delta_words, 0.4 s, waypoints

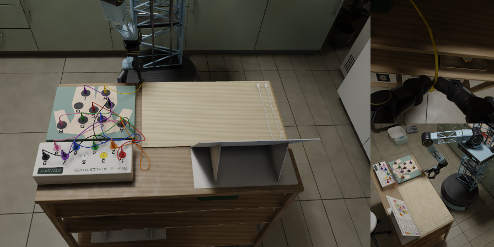R -204 1319 1208, 2 72 -69, -99 -6 -9, 1, tips 0 -13 176, 30 105 172, 0 11 178, -30 95 176. Base. Camera 1970, 5 80 60, 100 -6 0

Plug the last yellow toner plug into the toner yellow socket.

R left 45 up 86 near 10 tipaway 0 close 1t500508496i500503498m500487495r500500500 B500500500
